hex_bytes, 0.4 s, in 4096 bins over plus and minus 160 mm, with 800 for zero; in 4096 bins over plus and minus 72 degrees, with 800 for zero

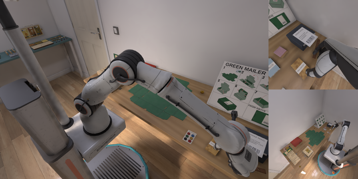R 373 708 372, -9 87 48, 83 33 -45, 52, tips 22 16 177, 22 117 178, 9 62 105, -14 57 94, -31 56 85. Base. Camera 749, -6 60 80, 99 10 0

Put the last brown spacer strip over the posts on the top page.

74F7727EA8008008009DC8008008007F2808800800800800800800800800800800800800800
